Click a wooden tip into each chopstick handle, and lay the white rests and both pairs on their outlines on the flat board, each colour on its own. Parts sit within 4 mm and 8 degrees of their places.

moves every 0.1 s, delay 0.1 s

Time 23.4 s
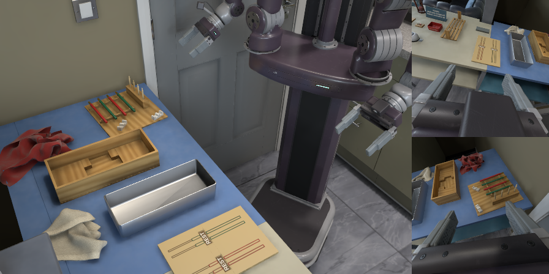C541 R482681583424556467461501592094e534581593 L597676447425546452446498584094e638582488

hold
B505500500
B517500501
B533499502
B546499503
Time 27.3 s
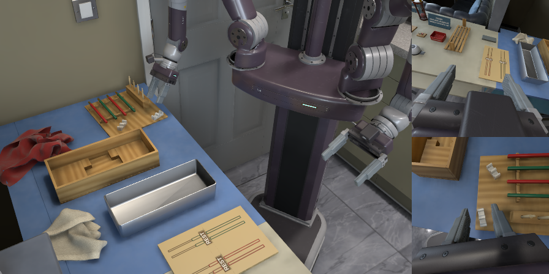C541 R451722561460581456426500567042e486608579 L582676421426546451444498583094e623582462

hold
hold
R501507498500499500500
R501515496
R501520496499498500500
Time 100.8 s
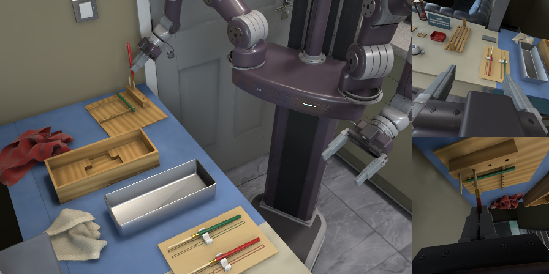C541 R428709595434566464548500412008e485607596 L582676421426546451444498583094e623582462

R500503499
R500504499
hold
hold
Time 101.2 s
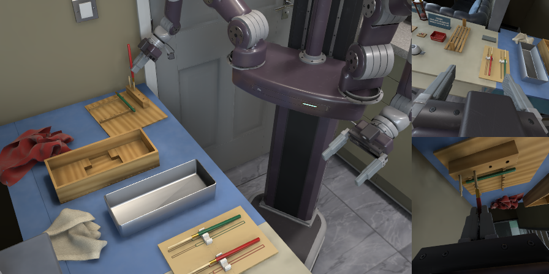C541 R428710595433565464548501412008e485608597 L582676421426546451444498583094e623582462

hold
R500503499
R500505499500500499500
R500507498501500498500
R500509498501500497500
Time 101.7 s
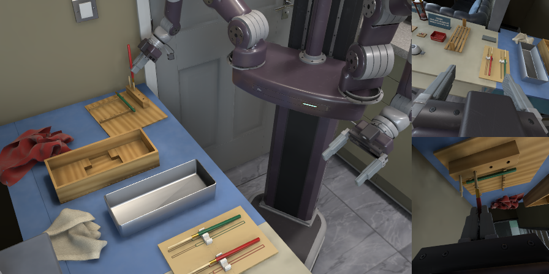C541 R428711595433565464548501412008e485609597 L582676421426546451444498583094e623582462

R500510498
R499508499501500498500
R500509499
hold
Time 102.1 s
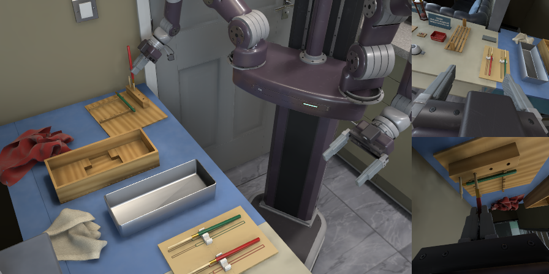C541 R428712595434566465548501412008e484610597 L582676420426546451444498583094e623582462

hold
hold
R499499498
R499489498
R499477498501499499500
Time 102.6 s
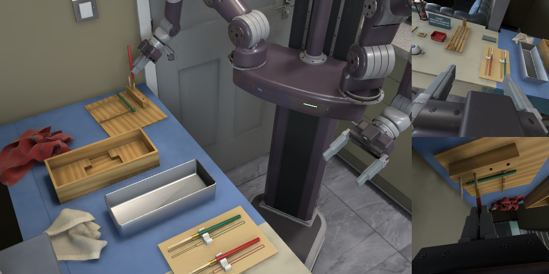C541 R428712595434567465548501412008e484609597 L582676421426546451444498583094e623582462

R502468496502499501500
R508464484502497501500
R513465469502495499500
R516474453502491497500
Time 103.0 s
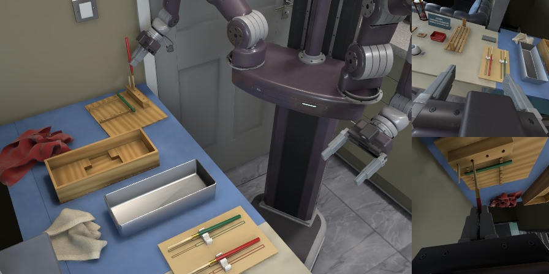C541 R428700593435568466549503413008e488598591 L582676421426546451444498583094e623582462

R519483443504487496500
R520489439507484495500
R521492438510481495500
R522494439511478497500
